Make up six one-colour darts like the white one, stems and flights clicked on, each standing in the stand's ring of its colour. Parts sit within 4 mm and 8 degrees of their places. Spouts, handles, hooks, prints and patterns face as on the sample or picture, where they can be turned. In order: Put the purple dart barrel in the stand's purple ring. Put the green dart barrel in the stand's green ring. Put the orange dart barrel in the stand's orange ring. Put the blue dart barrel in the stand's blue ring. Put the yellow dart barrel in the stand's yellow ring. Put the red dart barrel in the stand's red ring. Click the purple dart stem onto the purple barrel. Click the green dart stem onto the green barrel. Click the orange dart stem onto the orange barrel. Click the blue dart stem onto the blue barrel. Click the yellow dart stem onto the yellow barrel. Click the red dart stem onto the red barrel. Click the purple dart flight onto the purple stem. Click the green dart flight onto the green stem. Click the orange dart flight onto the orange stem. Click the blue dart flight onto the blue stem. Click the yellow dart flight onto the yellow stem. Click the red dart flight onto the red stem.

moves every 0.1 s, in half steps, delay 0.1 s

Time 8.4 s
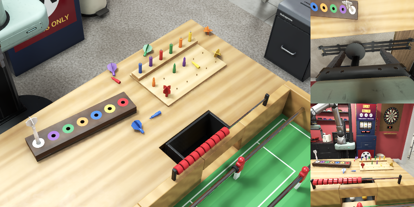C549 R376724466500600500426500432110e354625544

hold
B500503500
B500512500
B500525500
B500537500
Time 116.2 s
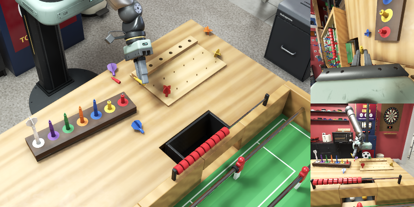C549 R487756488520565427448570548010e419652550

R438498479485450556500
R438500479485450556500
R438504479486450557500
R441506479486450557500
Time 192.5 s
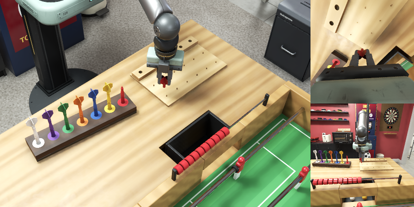C549 R505761497500600499598500479020e457665563

R435430479501580501500e478462518
R438446479501582501500
R440460481501582501500
R438468479499582501500
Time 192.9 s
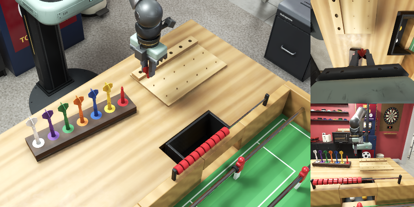C549 R491747493500600500568501427020e452656567

R440480481499582501500
R442488480499582501500
R445498483500576503500e501500501
R454508485501568501500e506506500
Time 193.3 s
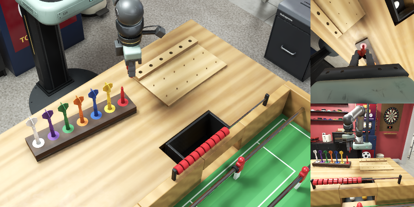C549 R478743488499600500512500401020e449653568

R468522490500548500500
R481528494499528501500
R494520497499512501500
R500508500500504500500
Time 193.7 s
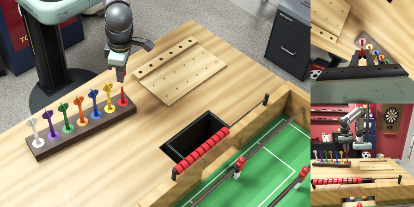C549 R472747486498600500481500402020e451654567

hold
hold
R500506500
R500512500
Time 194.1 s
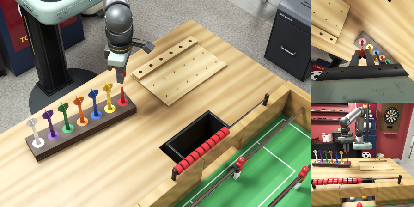C549 R472747486499600500480500402020e451655567

R500514500
R500512500
R500508500
R501508499
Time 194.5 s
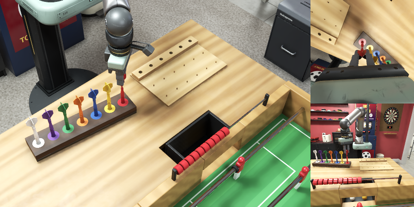C549 R472750486499600500480500402020e451656566

R500508500
R500506500
R500508500
R500512500
